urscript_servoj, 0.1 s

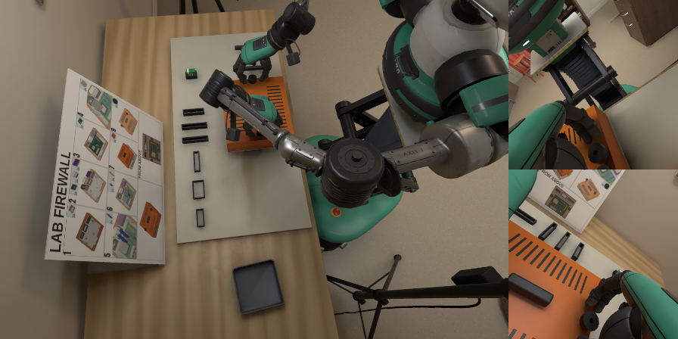R joints 96 59 -100 133 44 -77 87, 445 -143 95, 1 2 -100, 100 -9 1, 36, tips 15 21 124, 24 72 126, 7 72 125, -10 40 66, -21 39 59. L joints 99 17 -102 71 126 -100 -123, 446 41 95, 0 -1 -100, 100 5 0, 36, tips 15 -21 124, 24 -72 125, 6 -72 125, -10 -40 66, -22 -39 59. Torso joints 232. Base. Camera 545 455 850, -8 -38 -92, -99 13 4
servoj([1.6818, 1.0310, -1.7540, 2.3221, 0.7609, -1.3359, 1.5220]) # right
rq_move(159) # right
set_thumb([0.015, 0.021, 0.124]) # right
set_index([0.024, 0.072, 0.126]) # right
set_middle([0.007, 0.072, 0.125]) # right
set_ring([-0.010, 0.040, 0.066]) # right
set_little([-0.021, 0.039, 0.059]) # right
servoj([1.7291, 0.2902, -1.7822, 1.2429, 2.1995, -1.7398, -2.1530]) # left
rq_move(159) # left
set_thumb([0.015, -0.021, 0.124]) # left
set_index([0.024, -0.072, 0.125]) # left
set_middle([0.006, -0.072, 0.125]) # left
set_ring([-0.010, -0.040, 0.066]) # left
set_little([-0.022, -0.039, 0.059]) # left
set_torso([0.232])
set_base([0.000, 0.000, 0.0000])

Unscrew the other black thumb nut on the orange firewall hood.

servoj([1.6322, 0.8290, -1.6944, 2.2255, 0.8222, -1.7182, 1.9791]) # right
rq_move(183) # right
set_thumb([0.015, 0.026, 0.124]) # right
set_index([0.024, 0.067, 0.125]) # right
set_middle([0.007, 0.068, 0.125]) # right
set_little([-0.021, 0.039, 0.060]) # right
servoj([1.7557, 0.1765, -1.8228, 1.2237, 2.0588, -1.8925, -2.5261]) # left
rq_move(180) # left
set_thumb([0.015, -0.025, 0.124]) # left
set_index([0.024, -0.068, 0.125]) # left
set_middle([0.007, -0.067, 0.125]) # left
set_little([-0.021, -0.040, 0.060]) # left
